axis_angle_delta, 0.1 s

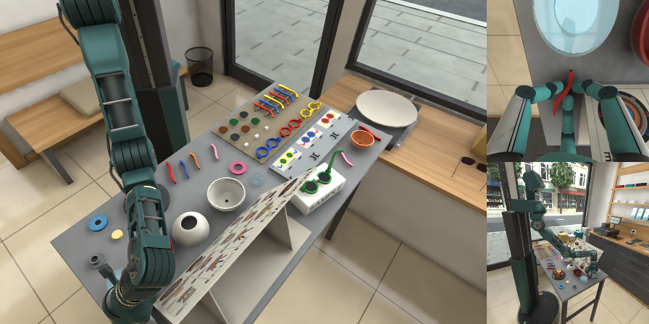R 574 63 15, 0 0 -100, -25 97 0, 18, tips 0 -17 152, 15 8 152, -15 9 152. Base. Camera 761 274 759, -65 6 -75, 8 100 1

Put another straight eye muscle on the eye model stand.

position: 0.0 0.0 -0.2; gripper: 1.6; thumb: 0.0 0.2 0.0; index: -0.1 -0.1 0.0; middle: 0.2 -0.1 0.0
base: 0.0 0.0 0.0
